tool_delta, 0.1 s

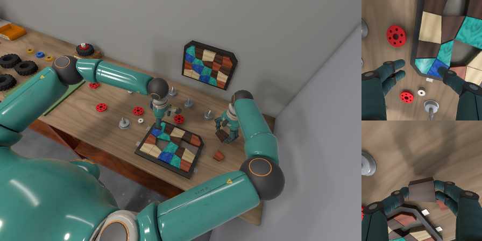R 245 668 411, -1 100 2, 59 2 -81, 45, tips 0 -31 145, 12 29 146, -12 32 146. L -33 647 457, 5 99 14, -29 15 -94, 61, tips 0 39 146, 12 -39 147, -12 -39 147. Base. Camera 1610, 6 81 58, 100 -7 0

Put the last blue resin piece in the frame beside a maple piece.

R459491474500500487486t500511497i500491498m500491498 L470461505495501506501t500501500i500500500m500500500 B500500500
